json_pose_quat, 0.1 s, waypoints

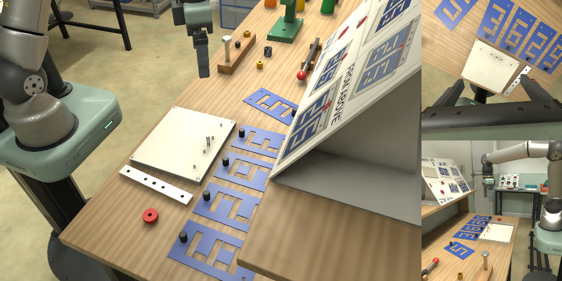R 455 145 262, 0 0 -100, 53 -85 0, 110. Base. Camera 745 -383 600, -34 63 -70, 91 42 -6
{"arm": {"position": [0.455, 0.145, 0.262], "rotation": [0.001, -0.960, -0.278, -0.001], "gripper": 0.110}, "base": [0.000, 0.000, 0.000]}

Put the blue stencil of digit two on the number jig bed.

{"arm": {"position": [0.455, 0.143, 0.262], "rotation": [0.002, -0.961, -0.278, -0.001]}, "base": [0.000, -0.063, 0.000]}
